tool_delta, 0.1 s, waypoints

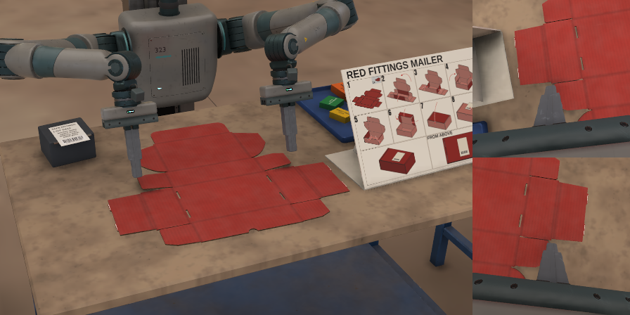R -237 867 1472, 11 94 -32, -94 0 -33, 0. L 151 867 1608, 12 94 -32, -94 1 -33, 0. Base. Camera 917, 0 49 87, 100 -1 0

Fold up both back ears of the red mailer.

R495509512501500500501 L496490512499500500501 B500500500
